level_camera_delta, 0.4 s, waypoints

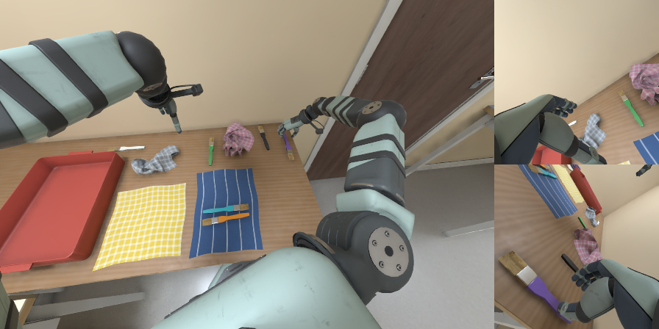R 196 581 574, -1 99 13, -100 -1 0, 40, tips 12 13 104, 17 66 105, 4 66 105, -10 66 103. L -215 325 387, 0 100 0, 47 0 -88, 81, tips 13 10 103, 18 -89 104, 3 -89 105, -11 -90 102. Base. Head -28 55. Camera 641, 0 82 57, 100 0 0

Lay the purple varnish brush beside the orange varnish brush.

R507521507502489499501t500500500i500500500m500500500r500500500 L500500500 B500500500 E500500
